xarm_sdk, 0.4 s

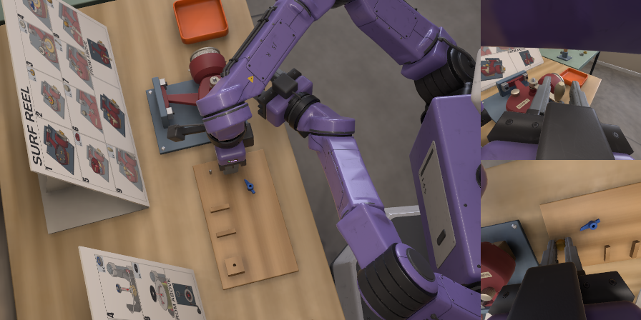R 498 -123 22, 0 0 -100, -15 99 0, 17. L 449 -267 116, 65 -76 -9, -76 -64 -6, 36. Base. Camera 491 477 1321, -1 -42 -91, -100 8 -3
right.set_servo_cartesian([497.9, -122.9, 22.3, -179.9, 0.1, -171.4])
right.set_gripper_position(158)
left.set_servo_cartesian([449.4, -266.5, 116.3, -146.5, -83.6, -83.3])
left.set_gripper_position(326)
base.move(0.0, 0.0, 0.0)

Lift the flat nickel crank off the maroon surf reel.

right.set_servo_cartesian([497.9, -123.0, 21.3, -179.9, 0.0, -171.4])
right.set_gripper_position(0)
left.set_servo_cartesian([449.3, -266.5, 116.2, -146.9, -83.6, -82.9])
left.set_gripper_position(0)
base.move(0.1, 0.0, 0.0)
